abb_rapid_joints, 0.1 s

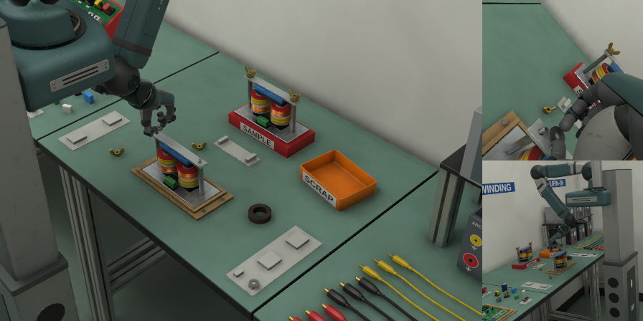R joints -13 79 137 -73 0, 320 75 128, -1 0 -100, 97 23 -1, 6, tips 17 31 107, 18 61 108, 6 44 67. Torso joints 935. Base. Camera -419 -1095 1136, 50 60 -62, 76 -65 -1
MoveAbsJ [-12.9,79.4,137.3,-73.2,-0.2], vmax, fine, tool0;
g_MoveTo 5.8;
Set_thumb [17.5,31.3,106.6];
Set_index [18.3,60.6,108.5];
Set_middle [6.4,43.6,67.1];
Set_torso [934.6];
Set_base [0.0,0.0,0.0];

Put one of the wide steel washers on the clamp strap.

MoveAbsJ [-14.9,79.4,136.6,-73.0,0.1], vmax, fine, tool0;
g_MoveTo 3.1;
Set_thumb [17.0,32.3,105.8];
Set_index [18.9,57.4,106.7];
Set_middle [6.4,43.6,67.3];
